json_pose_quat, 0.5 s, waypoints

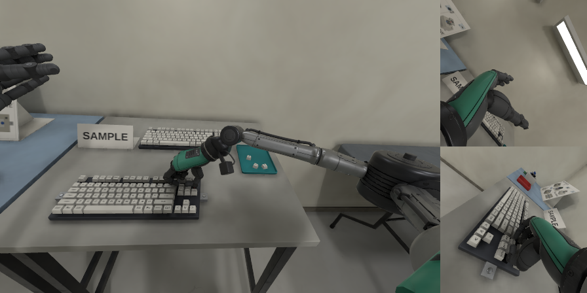R 532 -103 845, 6 15 -99, 34 93 16, 6, tips 17 32 104, 18 64 108, 6 43 74, -10 40 66, -21 39 59. L 575 100 1177, 32 -93 17, -94 -34 -6, 96, tips 15 12 123, 21 -106 124, 4 -106 125, -13 -107 122, -28 -104 102. Camera 172 -37 1247, 73 -37 -57, -39 -92 8
{"right": {"position": [0.532, -0.103, 0.845], "rotation": [0.015, 0.173, 0.982, 0.079], "gripper": 0.006, "thumb": [0.017, 0.032, 0.104], "index": [0.018, 0.064, 0.108], "middle": [0.006, 0.043, 0.074], "ring": [-0.010, 0.040, 0.066], "little": [-0.021, 0.039, 0.059]}, "left": {"position": [0.575, 0.100, 1.177], "rotation": [0.423, 0.511, -0.390, 0.638], "gripper": 0.096, "thumb": [0.015, 0.012, 0.123], "index": [0.021, -0.106, 0.124], "middle": [0.004, -0.106, 0.125], "ring": [-0.013, -0.107, 0.122], "little": [-0.028, -0.104, 0.102]}}

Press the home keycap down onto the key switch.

{"right": {"position": [0.534, -0.133, 0.874], "rotation": [0.076, 0.200, 0.976, 0.052], "gripper": 0.010, "thumb": [0.018, 0.029, 0.108], "index": [0.017, 0.063, 0.108]}, "left": {"position": [0.577, 0.101, 1.176], "rotation": [0.424, 0.512, -0.389, 0.638]}}
